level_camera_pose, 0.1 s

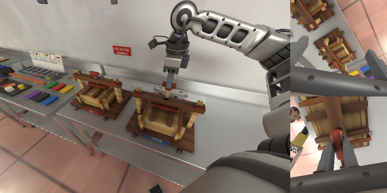R 96 228 331, 0 100 0, 34 0 94, 17. L -119 -15 260, 0 100 0, -91 0 -43, 110. Base. Head -25 42. Camera 488, 0 67 74, 100 0 0
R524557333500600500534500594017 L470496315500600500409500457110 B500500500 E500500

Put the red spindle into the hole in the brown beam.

R524558333500600500534500594000
